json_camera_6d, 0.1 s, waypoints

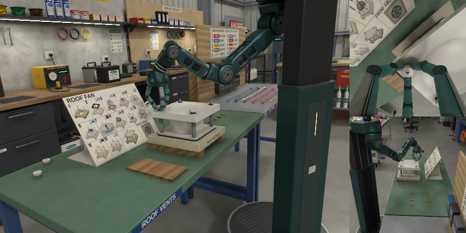R -64 -45 1133, 7 97 25, 97 -1 -24, 27, tips 0 -22 152, 18 10 151, -19 11 152. Base. Camera 1233, -6 -96 -26
{"arm": {"position": [-0.064, -0.045, 1.133], "rotation": [0.225, -0.259, 0.939, 0.972, -0.010, -0.235], "gripper": 0.027, "thumb": [0.000, -0.022, 0.152], "index": [0.018, 0.010, 0.151], "middle": [-0.019, 0.011, 0.152]}, "base": [0.000, 0.000, 0.000]}

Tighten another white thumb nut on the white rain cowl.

{"arm": {"position": [-0.064, -0.045, 1.132], "rotation": [0.476, -0.257, 0.841, 0.877, 0.069, -0.476], "gripper": 0.018, "thumb": [0.000, -0.023, 0.152], "index": [0.018, 0.010, 0.152], "middle": [-0.021, 0.012, 0.153]}, "base": [0.000, 0.000, 0.000]}
